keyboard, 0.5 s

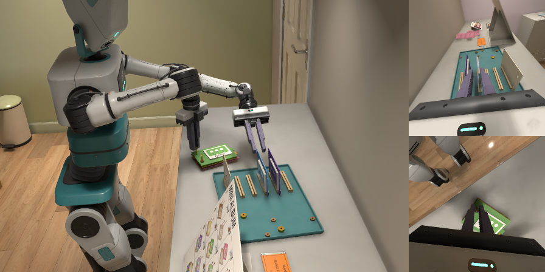R -88 876 1501, 0 100 0, 67 0 75, 13. L 145 816 1355, 12 45 -88, -99 1 -13, 22. Base. Camera 1761, -3 49 87, 100 6 0

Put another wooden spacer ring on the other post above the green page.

R> f15 x13 L> f29
